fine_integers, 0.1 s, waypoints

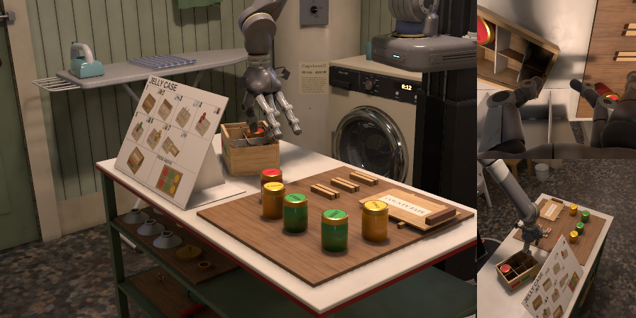R 600 112 143, 0 3 -100, -26 97 3, 52, tips 0 -39 176, 30 124 157, 0 37 178, -30 124 157. Base. Camera 1110 1615 610, -27 -91 -33, -95 29 -4
60046,11235,14318,-4095,31118,443,5186,0,-3860,17569,3035,12411,15704,0,3656,17790,-3034,12417,15684,0,0,0

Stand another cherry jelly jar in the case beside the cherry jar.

62129,20824,13329,-7513,30462,367,5173,0,-3809,17558,3034,12423,15690,0,3680,17790,-3034,12332,15735,4,1,3
